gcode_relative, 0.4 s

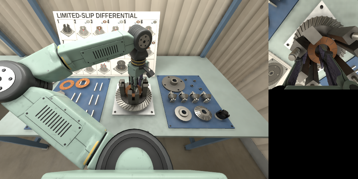R 573 -16 88, 0 0 -100, -71 71 1, 35. Base. Head 0 50. Camera 233 0 458, 64 0 -77, 0 -100 0

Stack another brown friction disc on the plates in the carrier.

G91 G1 X-0.2 Y0.2 Z-12.4 A0.0 B0.0 C0.0 S29.9
